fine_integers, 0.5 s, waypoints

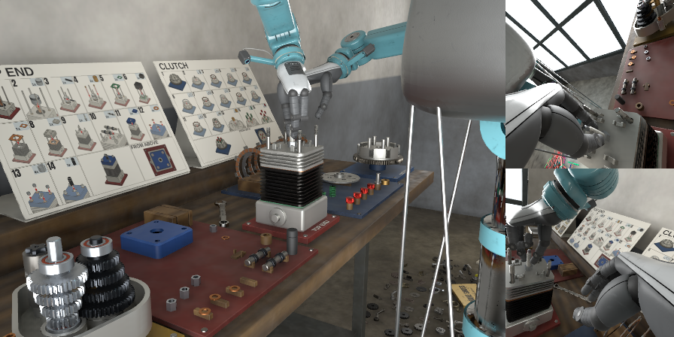R 515 -29 211, -32 39 -86, 52 84 19, 21, tips 15 29 125, 21 65 125, 4 65 125. L 411 110 192, 0 0 -100, 95 -31 0, 1, tips 16 -36 124, 17 -58 126, 7 -45 63. Base. Camera -312 704 340, 80 -55 -23, -57 -82 -1
51522,-2923,21054,-6675,-25937,-4289,2090,1498,2875,12459,2078,6465,12496,418,6464,12503,41124,10960,19198,-25457,-18383,63,50,1588,-3583,12405,1673,-5777,12555,659,-4489,6299,0,0,0

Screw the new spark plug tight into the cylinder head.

51526,-2928,21044,-6675,-25936,-4288,2070,1553,2931,12432,2082,6472,12495,420,6484,12511,41096,11049,19160,-16684,-26604,10,572,1579,-3239,12403,1580,-6210,12542,659,-4489,6499,2,-5,-2
